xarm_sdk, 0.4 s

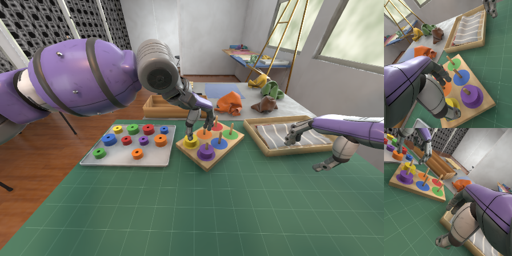R 433 -274 122, 16 7 -98, 92 36 18, 60, tips 15 9 125, 21 84 125, 4 84 125, -13 85 122. L 530 -23 114, 0 0 -100, -69 72 0, 60, tips 15 -9 125, 24 -84 126, 6 -84 126, -10 -41 66. Base. Head 0 37. Camera 220 0 361, 80 0 -60, 0 -100 0
right.set_servo_cartesian([433.4, -274.5, 122.1, 169.8, -0.1, 111.6])
right.set_gripper_position(529)
right.move_thumb(15.0, 9.4, 124.6)
right.move_index(20.7, 84.3, 125.3)
right.move_middle(3.9, 84.0, 125.4)
right.move_ring(-12.9, 84.7, 121.8)
left.set_servo_cartesian([530.3, -22.9, 114.0, 179.9, 0.3, -136.4])
left.set_gripper_position(528)
left.move_thumb(15.4, -9.5, 124.6)
left.move_index(24.2, -84.0, 125.8)
left.move_middle(6.4, -84.3, 125.5)
left.move_ring(-9.8, -40.7, 65.6)
base.move(0.0, 0.0, 0.0)
head.move(0.0, 37.2)

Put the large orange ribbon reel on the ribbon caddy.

right.set_servo_cartesian([433.3, -274.4, 122.2, 169.8, -0.1, 111.6])
right.move_thumb(15.0, 9.7, 124.6)
right.move_index(20.7, 84.4, 125.3)
right.move_middle(3.9, 84.1, 125.4)
right.move_ring(-12.9, 84.8, 121.8)
left.set_servo_cartesian([555.5, 39.1, 115.0, 179.8, 0.2, -136.4])
left.set_gripper_position(530)
left.move_thumb(15.5, -9.0, 124.6)
left.move_index(24.1, -83.7, 125.8)
left.move_middle(6.4, -84.1, 125.5)
left.move_ring(-9.8, -40.8, 65.6)
base.move(-0.1, -0.2, 0.0)
head.move(0.1, 37.2)
